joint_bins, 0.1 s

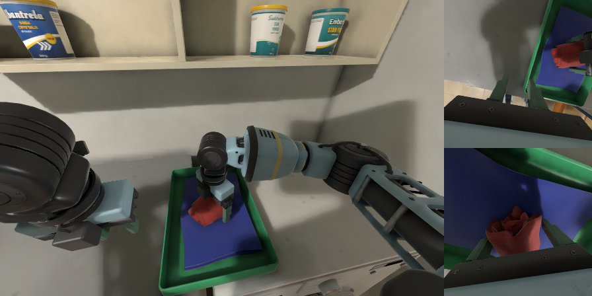R joints 111 28 -84 98 83 -93 138, 511 -106 885, 1 0 -100, -93 -37 -1, 95. L joints 134 34 -84 125 -86 93 -93, 419 100 1023, 26 -3 -97, -9 -100 1, 40. Torso joints 382. Base. Head -18 33. Camera 208 -28 1304, 79 -26 -55, -32 -95 0

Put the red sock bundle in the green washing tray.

129 128 129 128 129 127 128 221 128 128 128 128 128 128 128 92 128 128 128 128 128 128
